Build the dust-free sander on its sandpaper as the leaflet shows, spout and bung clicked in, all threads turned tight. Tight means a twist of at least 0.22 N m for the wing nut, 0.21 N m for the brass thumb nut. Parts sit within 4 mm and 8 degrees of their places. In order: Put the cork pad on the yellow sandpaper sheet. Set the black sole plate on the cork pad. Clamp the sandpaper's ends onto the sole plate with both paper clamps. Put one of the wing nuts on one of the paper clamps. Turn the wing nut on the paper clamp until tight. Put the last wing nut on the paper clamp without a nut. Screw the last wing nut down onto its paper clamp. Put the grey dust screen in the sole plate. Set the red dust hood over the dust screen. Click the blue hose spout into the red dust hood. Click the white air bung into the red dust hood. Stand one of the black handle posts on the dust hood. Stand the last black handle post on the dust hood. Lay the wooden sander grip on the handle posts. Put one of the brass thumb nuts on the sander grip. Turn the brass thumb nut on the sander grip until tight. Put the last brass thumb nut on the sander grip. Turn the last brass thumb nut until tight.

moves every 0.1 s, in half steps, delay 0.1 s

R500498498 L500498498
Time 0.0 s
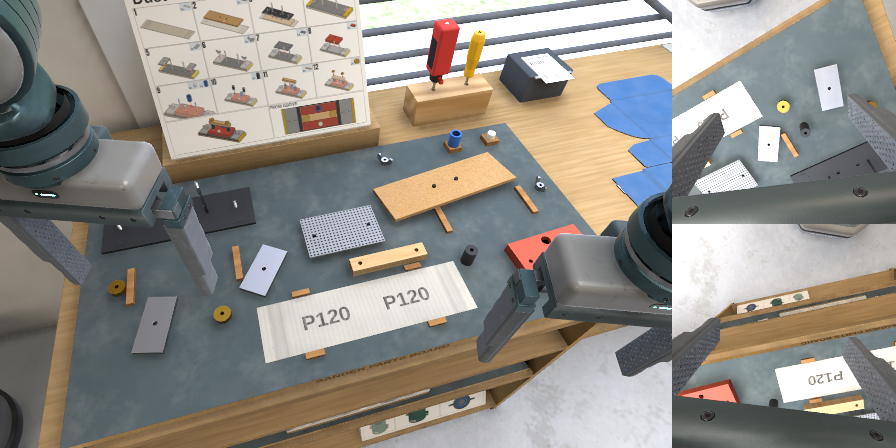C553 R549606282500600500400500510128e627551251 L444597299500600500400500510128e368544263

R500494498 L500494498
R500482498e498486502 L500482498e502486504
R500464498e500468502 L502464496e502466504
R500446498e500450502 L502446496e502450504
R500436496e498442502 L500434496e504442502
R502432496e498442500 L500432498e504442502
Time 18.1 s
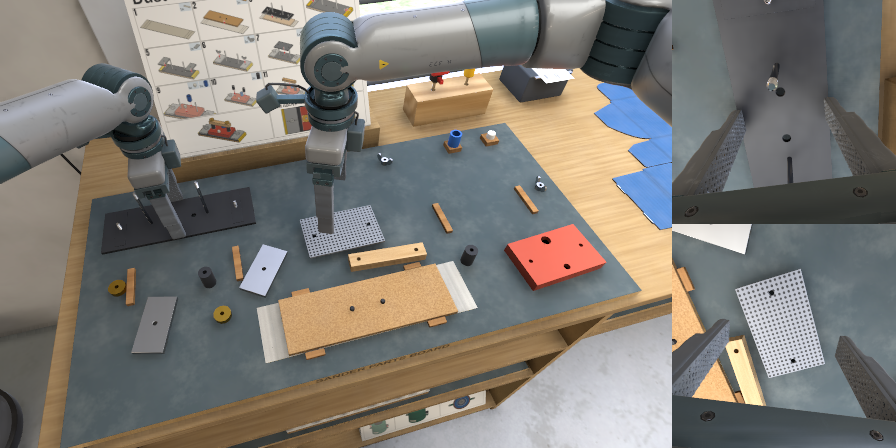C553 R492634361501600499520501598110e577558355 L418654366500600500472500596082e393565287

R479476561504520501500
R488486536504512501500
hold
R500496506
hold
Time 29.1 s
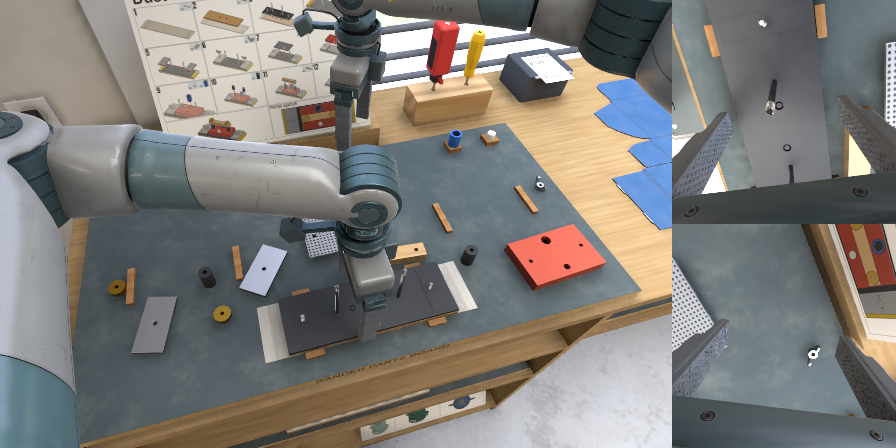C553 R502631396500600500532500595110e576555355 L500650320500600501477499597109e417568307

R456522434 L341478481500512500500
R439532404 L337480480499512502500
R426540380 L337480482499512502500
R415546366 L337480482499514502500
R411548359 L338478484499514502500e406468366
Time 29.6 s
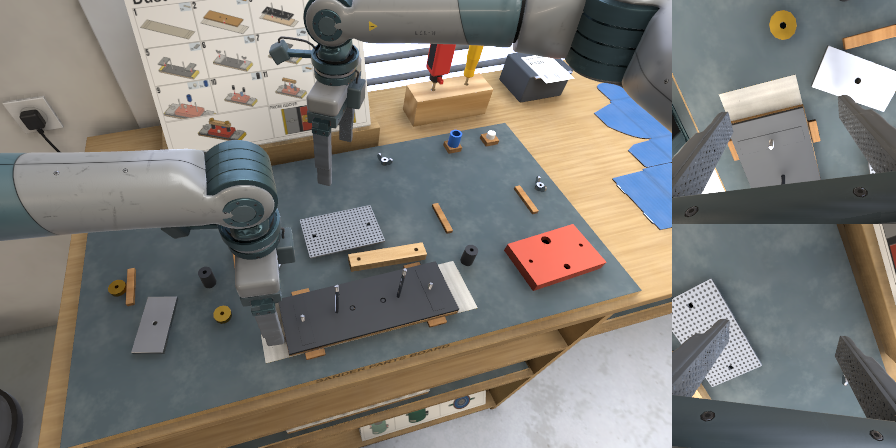C553 R492636382500600501532499595110e572557354 L466646317500600501485499599109e390560284

R409548356 L339480482499512502500e419470365
R409548356 L341482483499512502500e434472372
R415546364 L359502484499512502500
R426542380 L391530488
R442532403 L431550493499506502500
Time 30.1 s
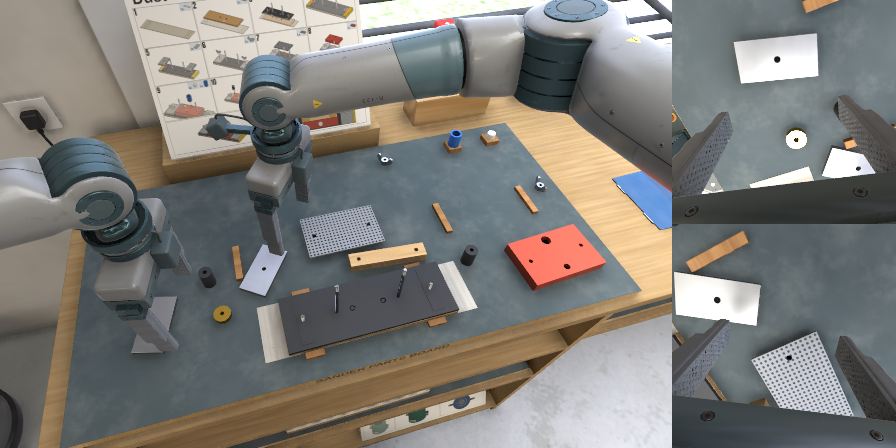C553 R472646352501600501532499595110e556564350 L432643313500600500495500600109e372554256

R459522432 L466550497
R476512458 L488536497
L499518498
R498500491
hold
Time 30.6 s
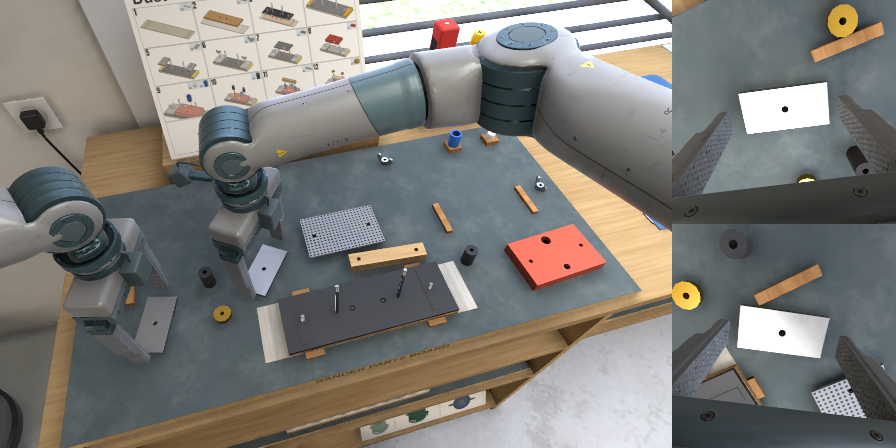C553 R463652338501600500532499595110e546568346 L422651312500600500498500600109e371558250

hold
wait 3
R504498499 L504496499
hold
hold
hold
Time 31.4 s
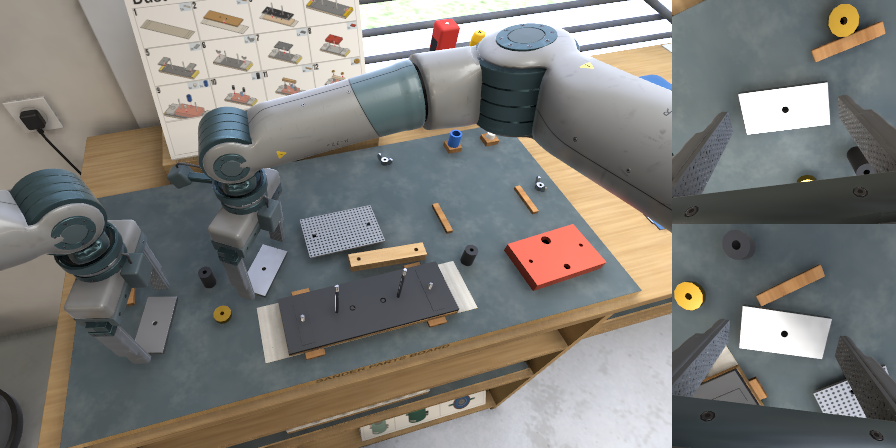C553 R463652338500600500532500595110e546568346 L422652312500600500498500600109e371558250

R502506501 L502506501500502500500
R501514502 L500514500
R501520502 L500520500
R502520501 L500520500500502500500
R502514499499500502500 L502514499
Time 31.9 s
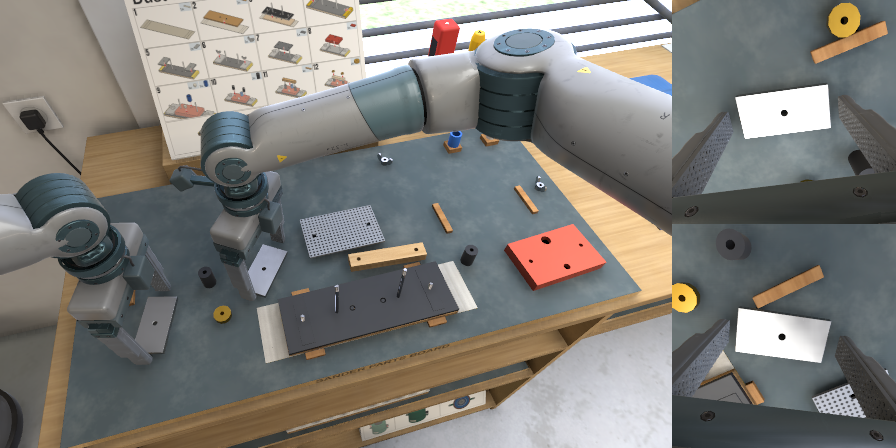C553 R463654338500600500532500595110e546569346 L422654313500600500498500600109e371559251

L502506499
hold
hold
R502498499500500500472 L502498499500500500473
hold
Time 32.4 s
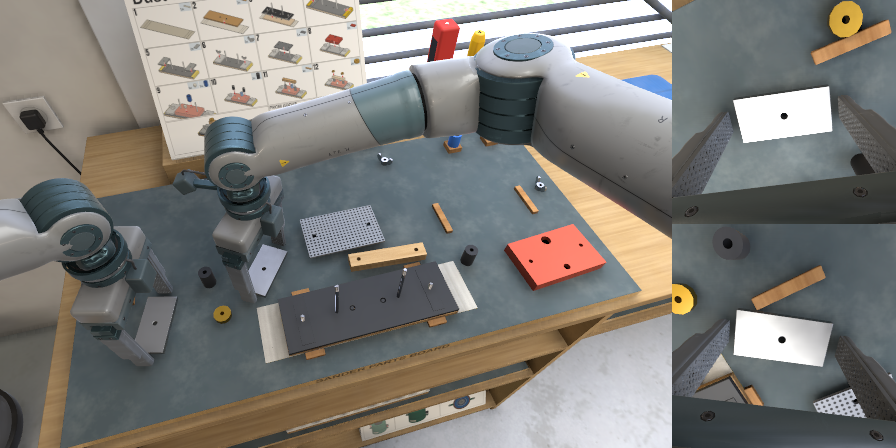C553 R463656338500600500532500595109e546571345 L422656313500600500499500600109e371560251

hold
hold
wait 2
R502484499
R502466499
R501432498
